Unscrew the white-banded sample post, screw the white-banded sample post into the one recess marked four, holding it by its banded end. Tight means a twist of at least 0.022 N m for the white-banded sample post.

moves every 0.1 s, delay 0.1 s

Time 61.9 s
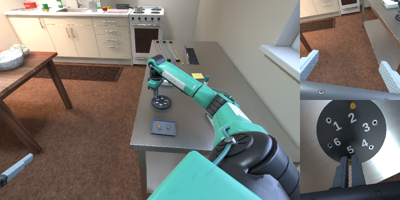C539 R510640427500600500452500412007e573603360 L406591309511539591592530476110e390639197

R500498499500481500500
R500498499500459500500
R500499498500447500500
R500499498500444499500
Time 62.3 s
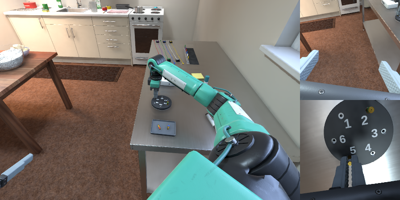C539 R510640427500600500488500401007e574601361 L406591309511539591592530476110e390639197

R500499498500443499500
R501499498500443499500
R501499498500443499500
R501499498500443499500
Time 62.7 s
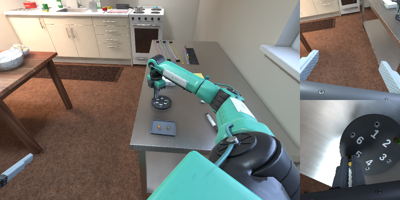C539 R510640427500600500565500424007e576597362 L406591309511539591592530476110e390639197

R500499498500443499500
R500499498500443499500e499497502
R501499498499443499500
R501499498499443499500
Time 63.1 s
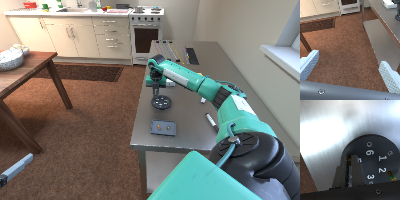C539 R510640427500600500600500496007e578594363 L406591309511539591592530476110e390639197

R501499498500442499500
R501499498500442500500
R501499498499443499500
R501499498500443499500
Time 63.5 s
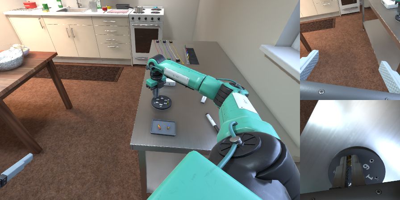C539 R510640427499600500570500572007e579591363 L406591309511539591592530476110e390639198

R501499498500444499500
R501499498500443499500
R501499498499443499500
R501499498499442499500
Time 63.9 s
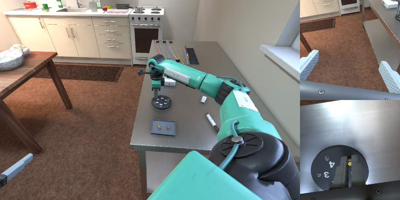C539 R510639427500600501495499600007e579589364 L406591309511539591592530476110e390639198

R501499498500442499500
R501499498500443499500
R501499498500443499500
R501499498500443499500
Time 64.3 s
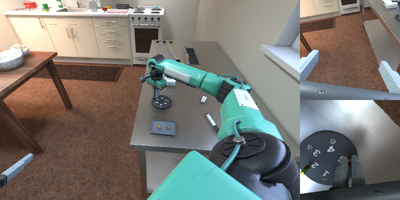C539 R510639427500600500423500564007e580587364 L406591309511539591592530476110e390639198

R501499498500443499500
R501499498499443499500
R501500498499443499500
R501500498500444499500
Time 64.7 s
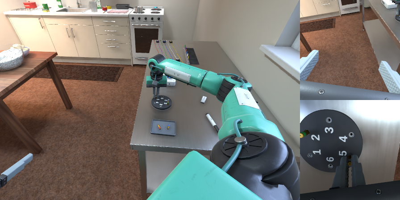C539 R510639427499600500401499486007e580585364 L406591309511539591592530476110e390639198

R501500498500461499500
R501500498500483499500
hold
hold
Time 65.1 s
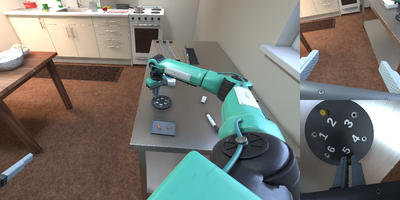C539 R510639427499600500417500444007e581584365 L406591309511539591592530476110e390639198

R500499499500500500500
hold
hold
hold
R500499499500500500500
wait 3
R500499499500500500507
hold
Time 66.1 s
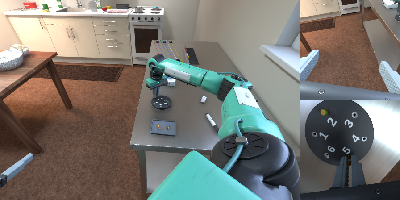C539 R510639427499600500417499444007e580584365 L406591309511539591592530476110e390639198

hold
hold
R500498498501503500500
R501498498501522499500
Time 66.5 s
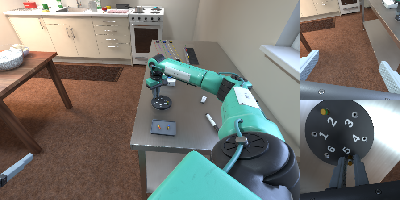C539 R510639427499600500417499444014e580584365 L405591309511539591592530476110e390639198

R501499498500543500500
R500500499500554500500
R500499499500556500500
R500499499501556500500
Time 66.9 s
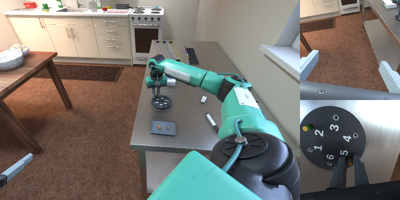C539 R510640427500600500400500492014e580585365 L405591309511539591592530476110e390639198

R501498499501558501500
R500498498501558501500
R500498498500557501500
R500499499500556500500
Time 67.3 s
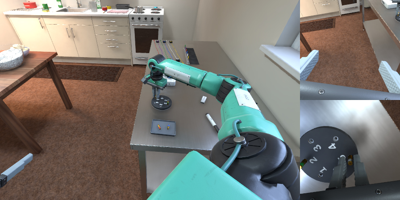C539 R510639427500600500426500568014e580586364 L406591309511539591592530476110e390639198

R500499499500557500500
R500499499501557500500
R500498499501557501500
R500498499501557501500
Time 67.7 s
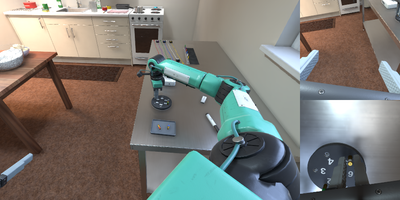C539 R510640427500600500499500600014e579588364 L406591309511539591592530476110e390639198

R500499498500557500500
R499499498500557500500
R500498499501557500500
R500498499501557500500
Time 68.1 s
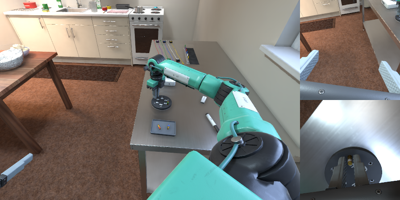C539 R510640427500600499573500568014e579590364 L406591309511539591592530476110e390639198

R500498499501557501500
R500499499501557501500
R500498499500557500500
R500499498500557500500e494510499
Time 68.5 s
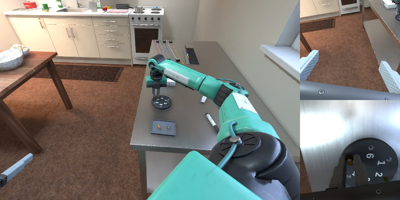C539 R510640427500600500600500493014e579591363 L406591309511539591592530476110e390639198

R500499499501557500500
R500499499501556500500
R500498499500556501500
R500498498500557501500
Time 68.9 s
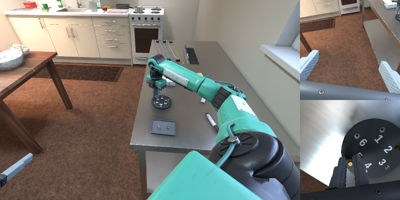C539 R510639427500600500562500422014e577595362 L406591309511539591592530476110e390639198

R500498499501558500500
R500499499501557500500
R500499499500553501500
R500498499500536501500
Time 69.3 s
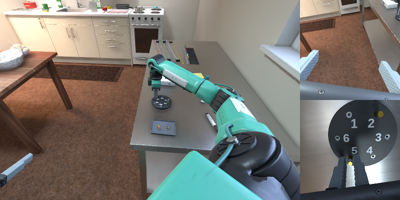C539 R510640427500600500485500401014e576598362 L406590309511539591592530476110e390639198

R500498498500515500500
hold
hold
R500499499500499500493
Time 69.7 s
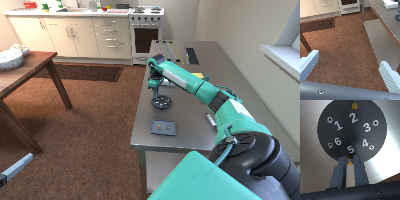C539 R510639427500600500454500411014e576599361 L406591309511539591592530476110e390639198

hold
hold
hold
R500499499500498500497
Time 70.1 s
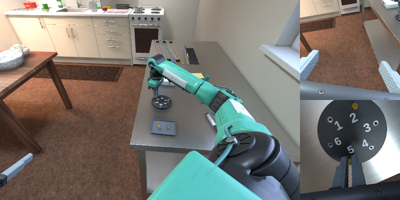C539 R510639427500600500454500411007e575599362 L406591309511539591592530476110e390639198

R500499499500480500500
R500499499500458500500
R500499499500446499500
R500499499500443499500e500496501
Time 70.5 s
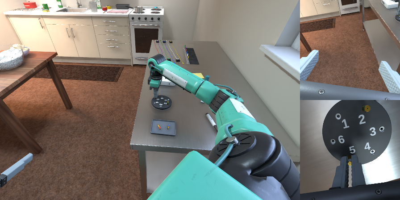C539 R510639427500600500482500402007e576597362 L406591309511539591592530476110e390639198

R500499499500442500500
R500499499500443500500
R500499499500443499500
R500499499500443499500
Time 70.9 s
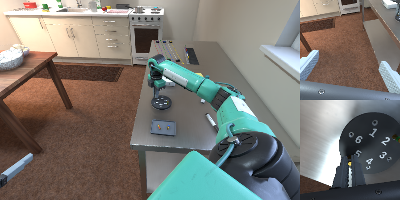C539 R510639427500600500560500420007e577595363 L406591309511539591592530476110e390639198

R500499499500442500500
R500499499500443500500
R500499499500443500500
R500499498500443499500
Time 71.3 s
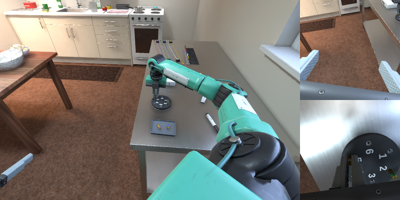C539 R510639427500600500600500491007e578592363 L405591309511539591592530476110e390639198

R500499498500443499500
R500499498500443500500
R500500498500443500500
R500500498500443499500
